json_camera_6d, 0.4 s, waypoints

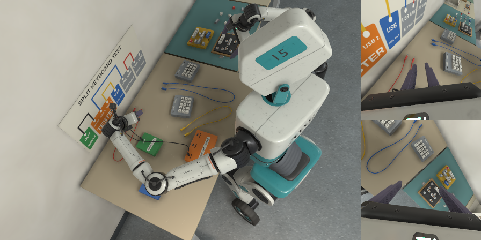R 246 -388 1355, -21 23 95, -27 -95 17, 128. L -217 -31 1328, 26 -26 93, 88 -32 -34, 28. Base. Camera 2017, -14 -48 -87
{"right": {"position": [0.246, -0.388, 1.355], "rotation": [-0.939, 0.220, -0.265, -0.271, -0.947, 0.173], "gripper": 0.128}, "left": {"position": [-0.217, -0.031, 1.328], "rotation": [-0.388, -0.910, -0.148, 0.884, -0.322, -0.339], "gripper": 0.028}, "base": [0.000, 0.000, 0.000]}

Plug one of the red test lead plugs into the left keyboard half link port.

{"right": {"position": [0.273, -0.410, 1.380], "rotation": [-0.948, 0.260, -0.183, -0.288, -0.947, 0.144], "gripper": 0.128}, "left": {"position": [-0.266, -0.046, 1.410], "rotation": [-0.067, -0.918, -0.391, 0.986, -0.001, -0.166], "gripper": 0.028}, "base": [0.001, 0.000, 0.000]}
